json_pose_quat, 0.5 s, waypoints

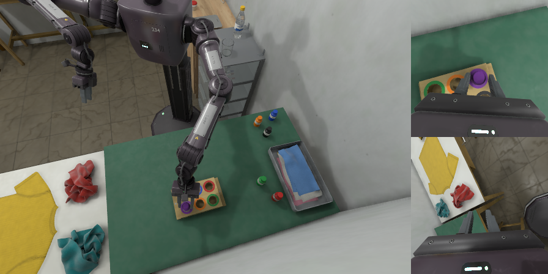R 434 -244 207, 49 -9 -87, -87 -11 -48, 28. L 749 349 78, 49 10 -87, 18 -98 -1, 42. Base. Camera 875 442 996, -45 -10 -89, -27 96 3
{"right": {"position": [0.434, -0.244, 0.207], "rotation": [0.139, -0.712, 0.652, -0.219], "gripper": 0.028}, "left": {"position": [0.749, 0.349, 0.078], "rotation": [0.028, -0.962, -0.085, -0.257], "gripper": 0.042}, "base": [0.000, 0.000, 0.000]}

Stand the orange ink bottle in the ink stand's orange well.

{"right": {"position": [0.433, -0.244, 0.207]}, "left": {"position": [0.747, 0.351, 0.117]}}
